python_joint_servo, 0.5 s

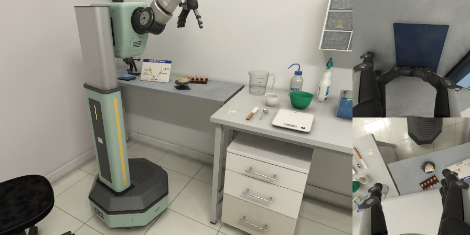R joints 161 42 -125 124 -80 50 70, 384 -232 1227, 0 -1 -100, 0 100 -1, 126, tips 0 -75 145, 23 74 147, 0 74 147, -23 74 147. L joints 91 65 -122 83 -58 2 141, 498 513 800, 4 3 -100, -85 -53 -5, 1, tips 0 11 129, 23 -85 142, 0 -8 131, -23 -79 145. Torso joints 750. Base. Camera -855 -1210 1350, 68 61 -41, 66 -75 -1
right.servo_j([2.812, 0.740, -2.175, 2.171, -1.401, 0.869, 1.224])
right.gripper.move(0.126)
right.move_thumb(0.000, -0.075, 0.145)
right.move_index(0.023, 0.074, 0.147)
right.move_middle(0.000, 0.074, 0.147)
right.move_ring(-0.023, 0.074, 0.147)
left.servo_j([1.592, 1.136, -2.129, 1.448, -1.009, 0.031, 2.457])
left.gripper.move(0.001)
left.move_thumb(0.000, 0.011, 0.129)
left.move_index(0.023, -0.085, 0.142)
left.move_middle(0.000, -0.008, 0.131)
left.move_ring(-0.023, -0.079, 0.145)
torso.move(0.750)
base.move(0.000, 0.000, 0.000)

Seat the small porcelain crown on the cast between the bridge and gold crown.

right.servo_j([2.810, 0.738, -2.175, 2.169, -1.401, 0.868, 1.223])
left.servo_j([1.582, 1.130, -2.128, 1.439, -0.999, 0.032, 2.456])
left.gripper.move(0.000)
left.move_thumb(0.000, 0.006, 0.126)
left.move_index(0.023, -0.085, 0.143)
left.move_middle(0.000, 0.000, 0.126)
